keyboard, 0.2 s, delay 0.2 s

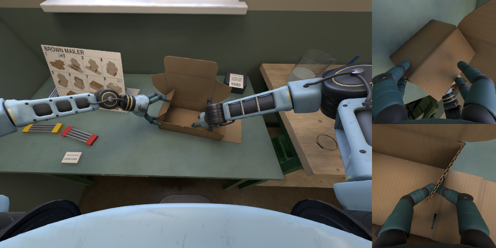R 103 565 379, 0 88 47, 100 -1 3, 0, tips 22 -3 130, 19 9 131, -19 68 128, -19 -67 125. L -110 472 381, 70 64 31, 39 -71 58, 89, tips 19 52 131, 19 -54 131, -19 -65 131, -19 52 131. Base. Head 0 57. Camera 585, 0 84 54, 100 0 0

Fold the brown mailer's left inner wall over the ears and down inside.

L> a1 f2 s1 x28 thumb 0 -2 -3 index 0 1 -4 ring 0 -2 -5
